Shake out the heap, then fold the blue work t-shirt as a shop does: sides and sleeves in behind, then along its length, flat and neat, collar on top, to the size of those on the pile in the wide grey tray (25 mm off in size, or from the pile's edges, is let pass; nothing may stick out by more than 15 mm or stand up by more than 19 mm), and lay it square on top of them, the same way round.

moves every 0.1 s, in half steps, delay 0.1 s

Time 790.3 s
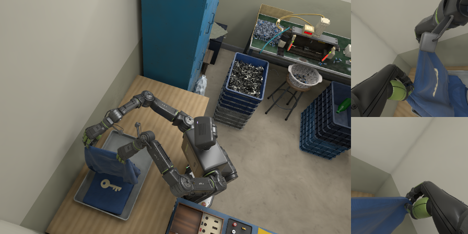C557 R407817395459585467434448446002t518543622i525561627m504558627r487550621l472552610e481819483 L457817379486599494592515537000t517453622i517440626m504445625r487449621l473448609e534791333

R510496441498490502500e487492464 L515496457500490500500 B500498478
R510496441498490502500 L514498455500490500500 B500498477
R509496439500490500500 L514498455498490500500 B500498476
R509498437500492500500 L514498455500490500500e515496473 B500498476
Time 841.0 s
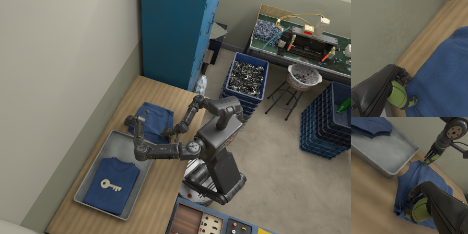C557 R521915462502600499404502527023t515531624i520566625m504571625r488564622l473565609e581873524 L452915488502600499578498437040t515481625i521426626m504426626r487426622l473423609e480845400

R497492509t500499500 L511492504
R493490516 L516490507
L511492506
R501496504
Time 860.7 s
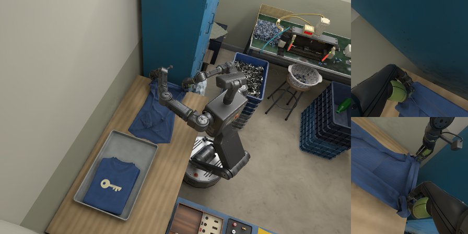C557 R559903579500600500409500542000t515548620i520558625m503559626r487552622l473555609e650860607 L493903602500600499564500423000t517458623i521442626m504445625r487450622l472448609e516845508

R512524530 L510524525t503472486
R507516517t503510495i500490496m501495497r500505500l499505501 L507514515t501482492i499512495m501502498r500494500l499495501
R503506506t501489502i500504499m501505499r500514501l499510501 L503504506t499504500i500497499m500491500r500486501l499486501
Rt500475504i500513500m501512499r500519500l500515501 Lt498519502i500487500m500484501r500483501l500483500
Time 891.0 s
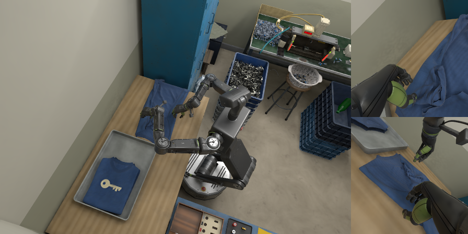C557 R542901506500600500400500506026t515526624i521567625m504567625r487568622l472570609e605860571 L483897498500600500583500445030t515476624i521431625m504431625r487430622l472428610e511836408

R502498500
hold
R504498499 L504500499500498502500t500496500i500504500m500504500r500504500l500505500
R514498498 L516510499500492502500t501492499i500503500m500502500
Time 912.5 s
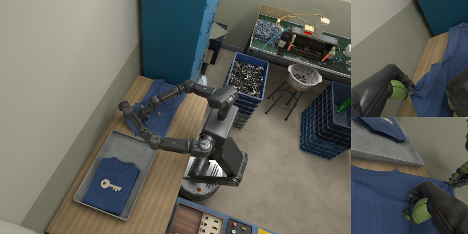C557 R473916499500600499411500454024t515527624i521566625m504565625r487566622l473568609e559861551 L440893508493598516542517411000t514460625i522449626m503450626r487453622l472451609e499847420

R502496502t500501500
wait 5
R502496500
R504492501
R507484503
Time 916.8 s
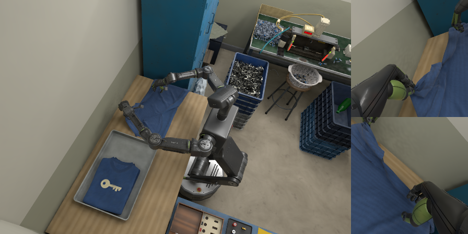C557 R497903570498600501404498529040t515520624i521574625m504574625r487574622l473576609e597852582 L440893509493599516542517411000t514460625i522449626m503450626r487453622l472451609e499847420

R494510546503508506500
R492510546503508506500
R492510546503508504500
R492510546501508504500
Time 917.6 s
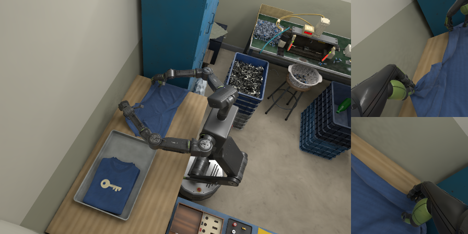C557 R493909591491600504409491541041t515519624i521575625m504574625r487575622l473577609e596856581 L440893509493599516542517411000t514460625i522449626m503450626r487453622l472451609e499847420

hold
R502496498
hold
hold
hold
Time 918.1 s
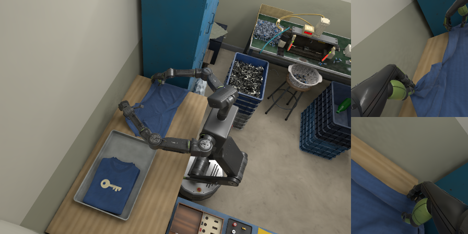C557 R492909593491600504410490541041t515519624i521575625m504574625r487575622l473577609e596856581 L440893509493599516542517411000t514460625i522449626m503450626r487453622l472451609e499847420

hold
hold
hold
R502498498500500502500
hold
hold
R502496498
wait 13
R496508503
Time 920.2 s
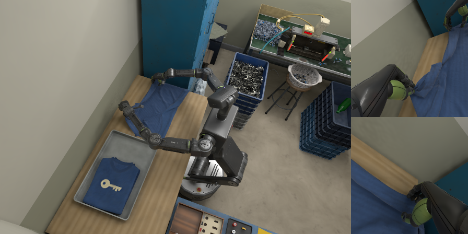C557 R492909593490599504410489541041t515519624i521575625m504574625r487575622l473577609e596856581 L440893509493599516542517411000t514460625i522449626m503450626r487453622l472451609e499847420

R494520509e487500494
R494526509e482504493
R494522509
R497516505
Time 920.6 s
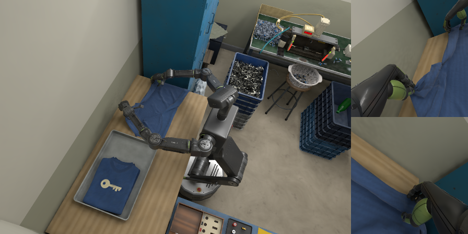C557 R490915596490599504410490541041t515519624i521575625m504574625r487575622l473577609e594857580 L440893509493599516542517411000t514460625i522449626m503450626r487453622l472451609e499847420

R500508500
R502504498
R502504498
R502504498
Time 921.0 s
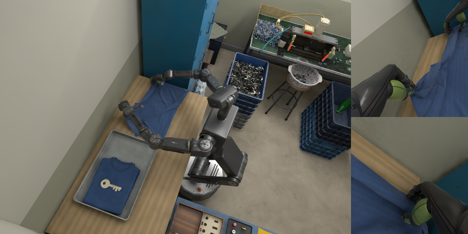C557 R490917596490599504410489541041t515519624i521575625m504574625r487575622l473577609e593858580 L440893509493599516542517411000t514460625i522449626m503450626r487453622l472451609e499847420

R501504496
hold
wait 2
R504500497t500505500i500495500m500495500r500494500l500496500
R506500497
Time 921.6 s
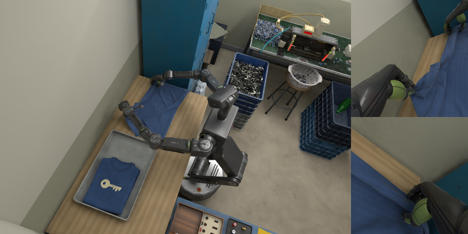C557 R490917596490599504410489541040t515519624i521575625m504574625r487575622l473577609e593858580 L440893509493599516542517411000t514460625i522449626m503450626r487453622l472451609e499847420

R506498497500500498500i500495500m500495500r500494500l500495500
R506498497t500504500i500495500m500495500r500494499l500495500
R505498495i500495500m500495500r500494499l500495500
R505498495t500504500i500495500m500495500r500494500l500495500
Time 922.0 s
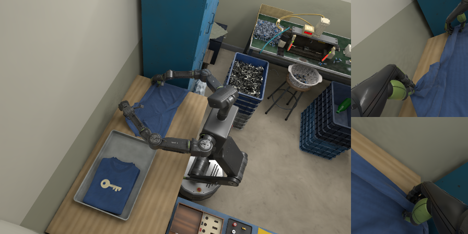C557 R491917596491600504409490541028t515524624i521568626m504567625r487566622l472570609e594858580 L440893509493599516542517411000t514460625i522449626m503450626r487453622l472451609e499847420

R506498497t500504500i500495500m500495500r500495500l500495500
R506498497t500504500i500495500m500495500r500495500l500495500
R506498497500500498500t500504500i500494500m500495500r500495500l500495500
R506498497t500504500i500494500m500495500r500495500l500495500
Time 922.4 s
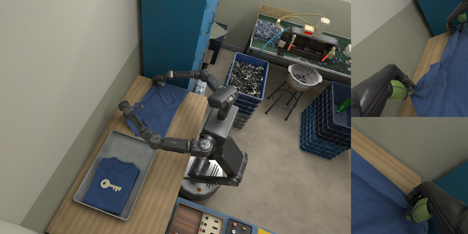C557 R492917595491600504409490541019t515528624i521562626m504562625r487561622l472565609e595858580 L440893509493599516542517411000t514460625i522449626m503450626r487453622l472451609e499847420

R505498495t500504500i500494500m500495500r500495500l500494500
Rt500505500i500494500m500495500r500494500l500494500
R505498495t500505500i500493500m500495500r500494500l500494500
R506498497500502498500t500505500i500493499m500494500r500494500l500494500
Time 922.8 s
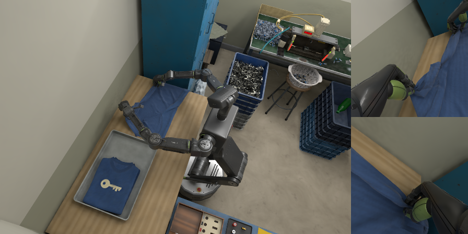C557 R493917595492600504409491541008t515533625i521556626m504556626r487554622l472557609e595858581 L440893509493599516542517411000t514460625i522449626m503450626r487453622l472451609e499847420

R506500497t500506500i500492498m500494500r500494500l500494500
R505500495t500507499i500493498m500494499l501495500
R507500495t501505499i500496499m500498499
R507500495500500498500t502518494i499489496m500494497
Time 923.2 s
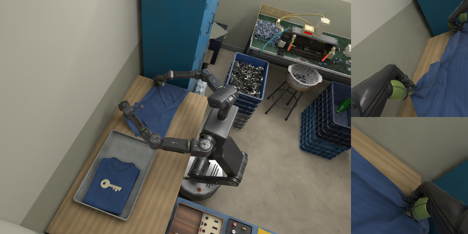C557 R494917594493600503410492542003t514534625i522551626m504551627r487548622l472550610e596858581 L440893509493599516542517411000t514460625i522449626m503450626r487453622l472451609e499847420

Rt504530488i498483493m501491495
R506500497t505537482i497479490m501488494
hold
hold
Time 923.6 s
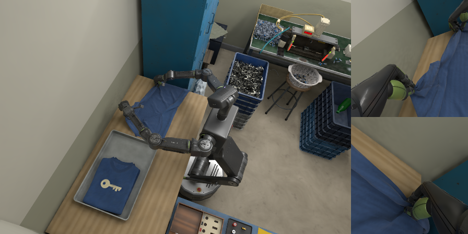C557 R495917594494600503410493542000t514536625i520551626m505551626r487548622l473549610e596858581 L440893509493599516542517411000t514460625i522449626m503450626r487453622l472451609e499847420

hold
hold
R503494495
R505486495
R506480497
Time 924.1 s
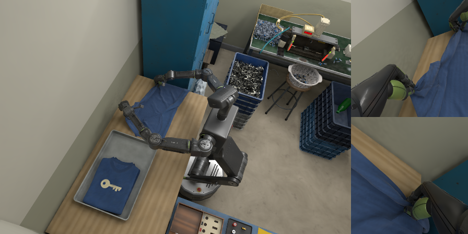C557 R495916594494600503410493542000t514536625i521551626m505551626r487548623l473549610e597857581 L440893509493599516542517411000t514460625i522449626m503450626r487453622l472451609e499847420

R506478497
R505478495
R503478495
R504484497
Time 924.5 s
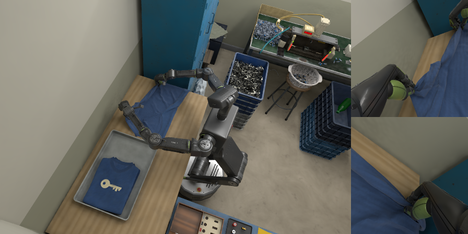C557 R496912593494600503410493542000t514536625i521551626m505551627r487548622l473549610e598856582 L440893509493599516542517411000t514460625i522449626m503450626r487453622l472451609e499847420

hold
R502498498
hold
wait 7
R500502498
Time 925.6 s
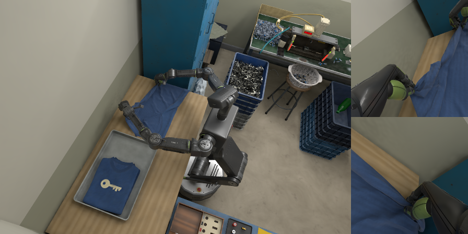C557 R496912593494600503410493542000t514536625i521551626m505551627r487548622l473549610e598856582 L440893509493599516542517411000t514460625i522449626m503450626r487453622l472451609e499847420

R498510498
R496514499
R496514499
R496512499
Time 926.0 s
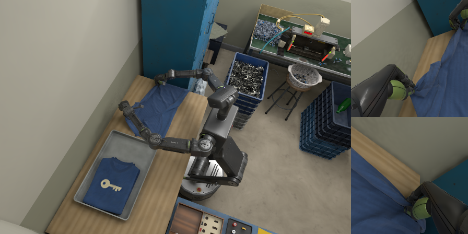C557 R495915594494600503410493542000t514536625i521551626m505551627r487548622l473549610e597857581 L440893509493599516542517411000t514460625i522449626m503450626r487453622l472451609e499847420

R496512499m500489494r501500499
R496508499t503524489i499490495m500497496r500507500l498506501
R498502498t502501498i500509500m500512499r499518501l497519501
R498498498t501484500i499520500m501520500r500526500l500523500
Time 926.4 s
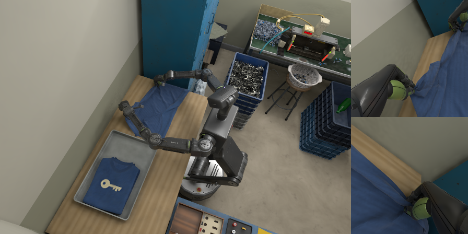C557 R494917594494600503410493542002t515538624i522553626m504555625r487555622l471556610e596858581 L440893509493599516542517411000t514460625i522449626m503450626r487453622l472451609e499847420

R498498498t501479501i499523500m500522500l501520499
R496498501t500480501i499518499m500514500r501511499l502511499
Rt500492500i500508499r500505499l501506499
R498496500i500501500r500502500
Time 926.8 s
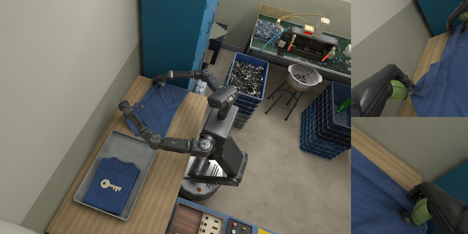C557 R493917594494600503410493542043t515518624i521576625m504576625r487575622l472576610e595858580 L440893509493599516542517411000t514460625i522449626m503450626r487453622l472451609e499847420

R498496498t500499500r500501500
R498498498i500499500l500501500
R498498500
R498498500t500501500
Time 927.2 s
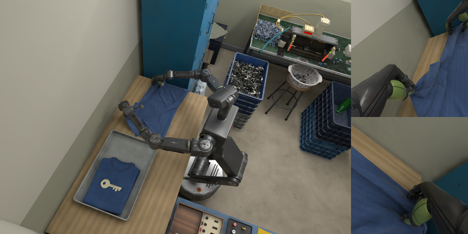C557 R493917595494600503410493542044t515517624i521575625m504576625r487576622l472578609e594858580 L440893509493599516542517411000t514460625i522449626m503450626r487453622l472451609e499847420

R498496498500500502500
R496498499
hold
R498498500
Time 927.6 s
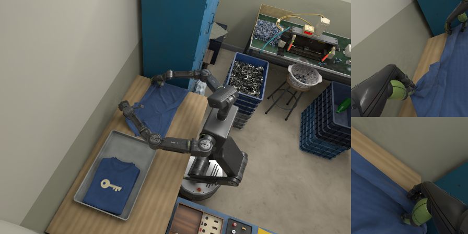C557 R492917595493600503410492542043t515518624i521575625m504576625r487576622l472578609e594859580 L440893509493599516542517411000t514460625i522449626m503450626r487453622l472451609e499847420

R498498500
R498498498t499501500
R498498498502498502500
R498498500
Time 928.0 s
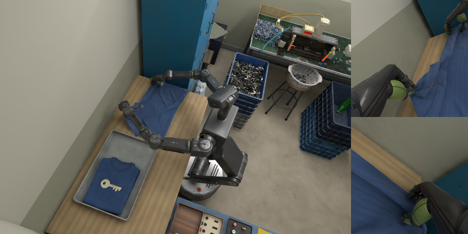C557 R491917595493600503409492542043t515518624i521575625m504576625r487576622l472578609e593859579 L440893509493599516542517411000t514460625i522449626m503450626r487453622l472451609e499847420

R498498500t500501500
R496498501
hold
hold
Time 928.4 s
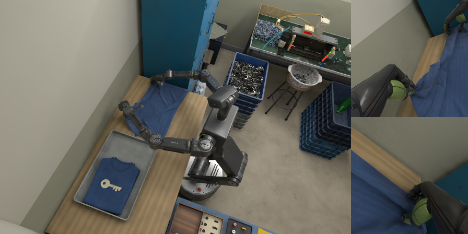C557 R490917596493600504409492541043t515518624i521575625m504576625r487576622l472578609e592859579 L440893509493599516542517411000t514460625i522449626m503450626r487453622l472451609e499847420

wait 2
Rr500496500l500496500
R504490497503500506500t501508499i500497500m500498500r500494500l500494500
R506480497506500511500t501515498i500493499m500496499
R508476497506500513500t502518496i500491498m500494498r500497500l500497500
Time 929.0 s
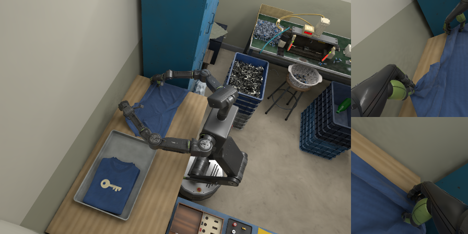C557 R490916596488599506410487541033t515525624i521572625m504574625r487571622l472573609e594859580 L440893509493599516542517411000t514460625i522449626m503450626r487453622l472451609e499847420

R507476495504500511500t500495501i500501500m500499500r500503500l500503500e520492509
R505484495503500508500
hold
hold
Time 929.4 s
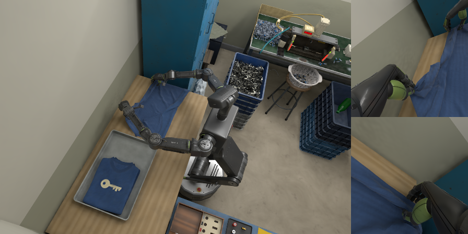C557 R491913596483598508411481541036t515522624i521573625m504573625r487573622l472575609e598858582 L440893509493599516542517411000t514460625i522449626m503450626r487453622l472451609e499847420

hold
hold
hold
hold
R502496498
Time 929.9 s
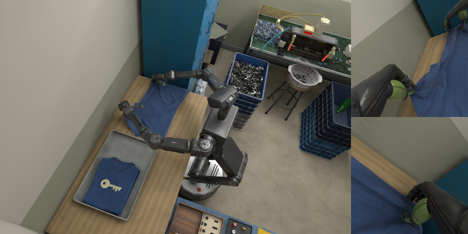C557 R491913596483598508411481541038t515520625i521573625m504573625r487574622l472576609e598858581 L440893509493599516542517411000t514460625i522449626m503450626r487453622l472451609e499847420

hold
Rt500502500r500497500l500497500
R502500498500500498500t500507499i500498500m500499500
R500504498497500494500t500503500m500498500l500498500
R499506496497500492500t500507499i500497500
R499504496497500492500t500499500i500501500m499500500
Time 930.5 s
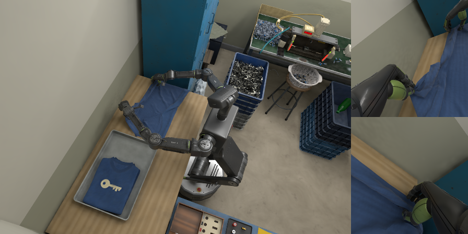C557 R491914595486599506410485541031t515525624i521571625m504571625r487571622l472573609e596858581 L440893509493599516542517411000t514460625i522449626m503450626r487453622l472451609e499847420

R497504496497500492500t500498500i500499500m500499500
R497504496497500492500
R500504498497502494500i500499500
R500504498497502494500
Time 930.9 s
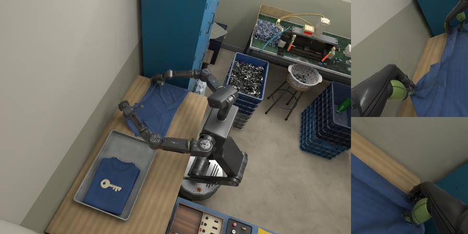C557 R491916595492600504410491542032t515524624i521570625m504570625r487571622l472573609e593857580 L440893509493599516542517411000t514460625i522449626m503450626r487453622l472451609e499847420

R501502496497500496500
R502498498
hold
hold
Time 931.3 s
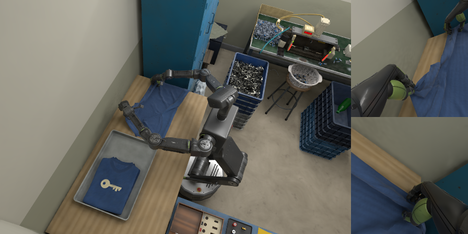C557 R490916595493600503409493542032t515524624i521570625m504570625r487571622l472573609e592857579 L440893509493599516542517411000t514460625i522449626m503450626r487453622l472451609e499847420

Rt500504500i500496500m500495500r500495500l500495500
R504498497
Rt500504500i500496500m500495500r500495500l500495500
R504498497500500498500t500504500i500496500m500495500r500495500l500495500
Ri500496500m500495500r500495500l500495500
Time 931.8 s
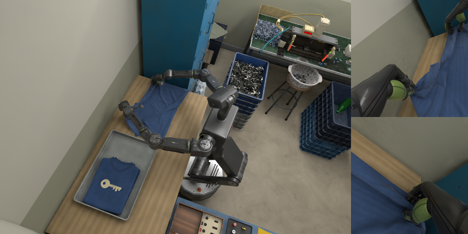C557 R491916595493600503409493542023t515528624i521566625m504565625r487565622l472568609e592857580 L440893509493599516542517411000t514460625i522449626m503450626r487453622l472451609e499847420

R501496496t500504500i500496500m500495500r500494500l500495500
R503496495t500504500i500496500m500495500r500494500l500495500
Ri500496500m500495500r500494500l500495500
R504498497t500504500i500496500m500495500r500494500l500495500
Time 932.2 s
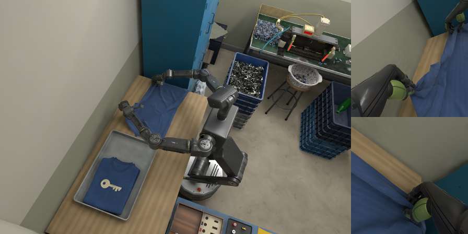C557 R491916595494600502409494542013t515532624i521561625m504559625r487558622l472561609e593857580 L440893509493599516542517411000t514460625i522449626m503450626r487453622l472451609e499847420

Rt500504500i500496500m500495500r500494500l501494500
Rt499504500i500496500m500495500r500494500l501494500
R503496495t499504500i500496500m500495500r500494500l500494500
R503498495500500498500t500505500i500495500m500495500r500495499l500495500
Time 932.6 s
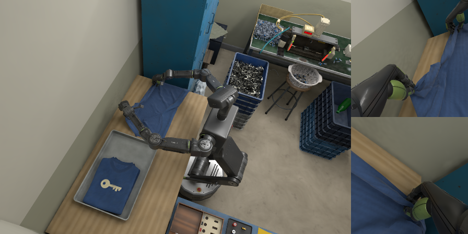C557 R491916595494600502409494542004t515535625i521556625m504553626r487551622l473554609e593857580 L440893509493599516542517411000t514460625i522449626m503450626r487453622l472451609e499847420

R504498497t500506500i500495500m500494500l500496500
Rt500507499i500494499
R504498497t500504499i500493499
Rt500508498i500496499m500496498
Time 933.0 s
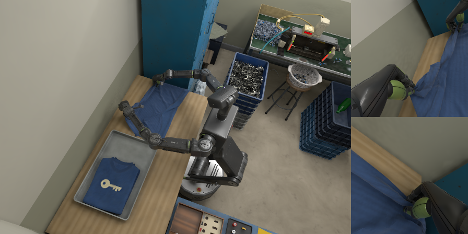C557 R492916595495600502409495542002t515535626i521553626m504551627r487547621l472549609e593857580 L440893509493599516542517411000t514460625i522449626m503450626r487453622l472451609e499847420

R503498495t502520494i499491497m501493496
Rt503533486i498485493m501490494
Rt505541480i498480490m502487492
hold
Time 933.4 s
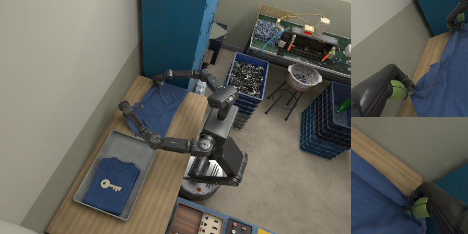C557 R492916594495600502409495542001t514536626i520552626m504551627r487547621l472549609e593857580 L440893509493599516542517411000t514460625i522449626m503450626r487453622l472451609e499847420

R502496498m503486493
R506490497
R508482497
R508478497m502485492
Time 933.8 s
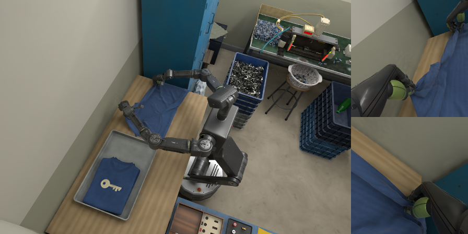C557 R493916594495600502409495542001t515537626i521552626m504552628r487547621l472549609e594857580 L440893509493599516542517411000t514460625i522449626m503450626r487453622l472451609e499847420

R505478495
R505478495
R508480497
R506486497
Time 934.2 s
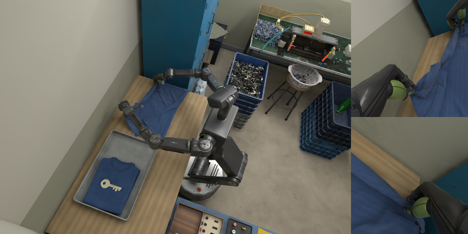C557 R494912594495600502409495542000t514537626i521552626m502552628r487547621l472549609e596855581 L440893509493599516542517411000t514460625i522449626m503450626r487453622l472451609e499847420

hold
hold
hold
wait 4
R507496495 L515490493500490500500
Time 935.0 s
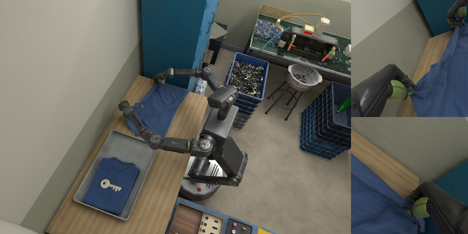C557 R494911594495600502409495542000t514537626i521552626m501552628r487547621l472549609e596855581 L440893509493599516542517411000t514460625i522449626m503450626r487453622l472451609e499847420

R513496492 L531484490500480500500
R517494491 L538480487500474502500
R515494493 L539482489500474500500
R515496493 L537482489500474500500
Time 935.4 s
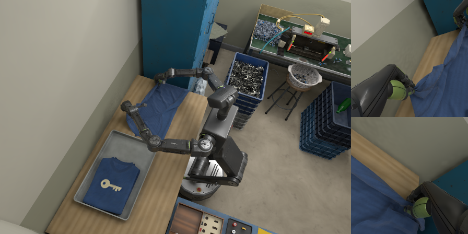C557 R496910593495600502409494542000t514537626i521552626m501552628r487547621l472549609e598855582 L446890507490598514554517418000t514460625i522449626m503450626r487453622l472451609e498841412

R515498493 L535486490500476500500
R513498494 L535492490502478500500
R511498494 L537502489502482500500
R513498494 L537506489502484502500e500494490
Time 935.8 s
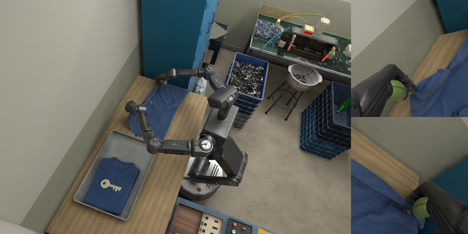C557 R499910592495600502409495542000t514537626i521552626m501552628r487547621l472549609e601855583 L453888505488598513567518428000t514460625i522449626m503450626r487453622l472451609e498839407

R513500494e504504501 L537506489502484502500e501496494
R513500494e507494503 L535504490502484502500
R511500494 L534506488502484500500
R511498494 L534506488500484500500
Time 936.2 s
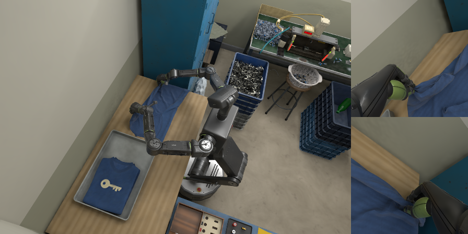C557 R502911591495600502409494542000t514537626i521552626m501552628r487547621l472549609e603854584 L461890504484598513575520437000t514460625i522449626m503450626r487453622l472451609e498839405

R511498494 L533504490500484502500
R507498495 L521502494
hold
hold
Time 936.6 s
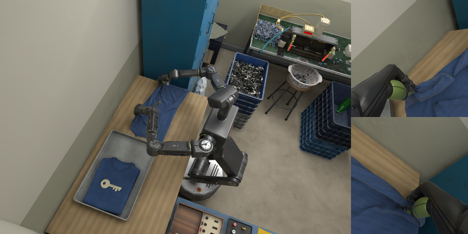C557 R503911591495600502409494542000t514537626i521552626m501552628r487547621l472549609e605854584 L466891502482598512580521444000t514460625i522449626m503450626r487453622l472451609e498839405

hold
hold
hold
L501498496500498500500
hold
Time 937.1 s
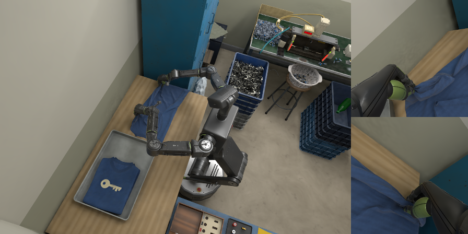C557 R503911590495600502409495542000t514537626i521552626m501552628r487547621l472549609e605854584 L466891502483598512580521444000t514460625i522449626m503450626r487453622l472451609e498839406

L502498498
hold
hold
R496498501 L517508493502496502500
R491498504 L533518490503490504500
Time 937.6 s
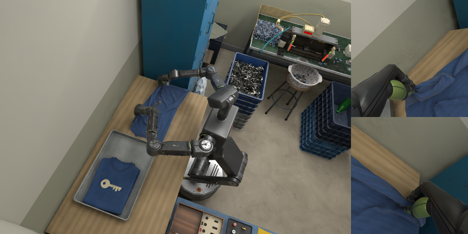C557 R503911591495600502409495542000t514537626i521552626m501552628r487547621l472549609e604854584 L466891502482598512581521445000t514460625i522449626m503450626r487453622l472451609e498840405

R487498504 L539522489503488506500
R487498504 L539520491505488505500
R486498502 L541522489505488505500
R486498502 L539522489503488504500e501514514
